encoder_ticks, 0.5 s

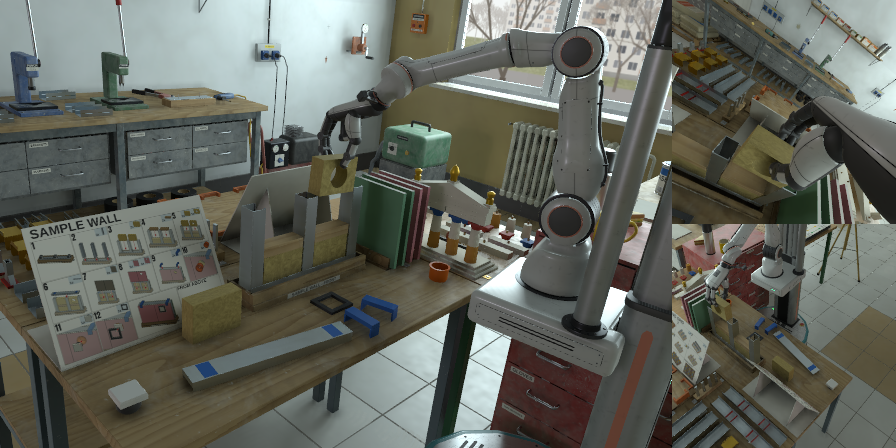R joints -8 3 108 -22 31 18, 676 85 352, 11 7 -99, 99 -12 10, 41, tips 21 34 176, 33 96 178, 9 97 177, -14 60 80, -31 60 73. Torso joints 524. Base. Camera -251 1315 759, 55 -75 -36, -78 -62 9
1959,2084,3273,1799,2403,2251,41,21,34,176,33,96,178,9,97,177,-14,60,80,-31,60,73,524,0,0,2048

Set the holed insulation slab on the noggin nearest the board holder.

1923,2124,3304,1644,2359,2422,27,21,49,173,33,89,176,8,91,176,-14,61,79,-31,60,73,524,0,0,2048
